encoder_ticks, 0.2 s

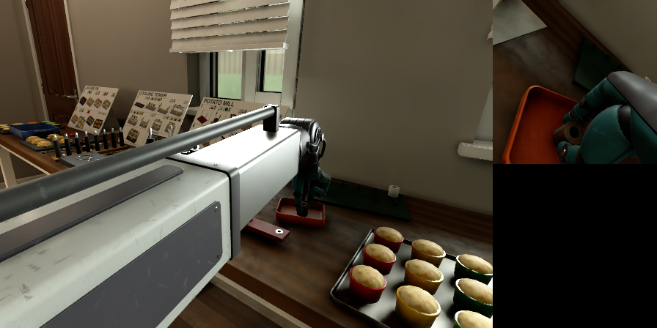R joints -2 94 176 -3 -57 6, 816 34 35, 1 0 -100, 100 -5 1, 19, tips 14 27 122, 23 61 123, 6 63 123, -8 29 65, -17 31 56. Torso joints 545. Base. Camera 226 -151 331, 81 50 -30, 53 -85 4
2025,3122,176,2010,1396,2116,19,14,27,122,23,61,123,6,63,123,-8,29,65,-17,31,56,545,0,0,2048

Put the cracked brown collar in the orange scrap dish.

2025,3118,175,2010,1401,2116,4,16,40,119,23,56,121,6,57,121,-8,29,63,-16,31,57,545,0,0,2048
